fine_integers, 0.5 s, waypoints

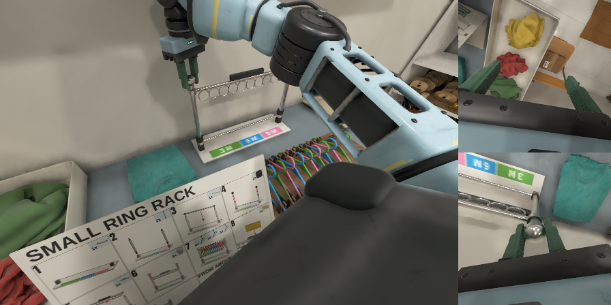R 666 -267 300, 0 -1 -100, -32 95 -1, 32. L 314 443 461, 0 0 -100, 0 100 0, 110. Base. Head -37 47. Camera 188 -48 538, 54 -41 -73, -61 -80 0
66637,-26658,30048,-5114,30988,-108,3184,31427,44337,46143,-8,31379,14,11000,0,0,0,-6510,8187

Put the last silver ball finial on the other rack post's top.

66691,-26655,30013,11877,29084,78,2834,31412,44389,46147,-3,31406,6,11000,-12,-27,0,-6507,8188
